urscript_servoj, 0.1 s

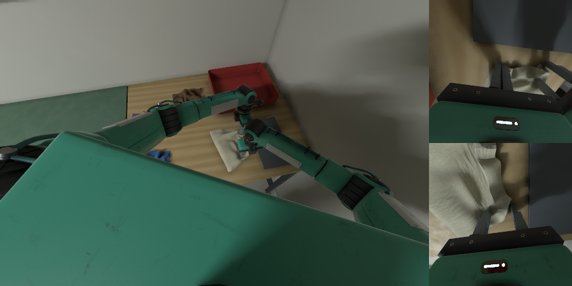R joints 43 18 -78 86 45 -83 37, 497 -25 15, 0 -1 -100, 49 -87 1, 46. L joints 49 7 -65 53 61 -84 -21, 615 30 22, -22 -12 -97, -84 -49 25, 2. Torso joints 787. Base. Head 18 62. Camera 117 20 779, 44 15 -88, 31 -95 0
servoj([0.7420, 0.3085, -1.3626, 1.5064, 0.7839, -1.4500, 0.6463]) # right
rq_move(149) # right
servoj([0.8554, 0.1252, -1.1395, 0.9297, 1.0593, -1.4637, -0.3611]) # left
rq_move(250) # left
set_torso([0.787])
set_base([0.000, 0.000, 0.0000])
set_head([0.3147, 1.0825])

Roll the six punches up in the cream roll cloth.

rq_move(170) # right
servoj([0.8554, 0.1249, -1.1393, 0.9289, 1.0598, -1.4637, -0.3616]) # left
rq_move(249) # left
set_head([0.3126, 1.0825])
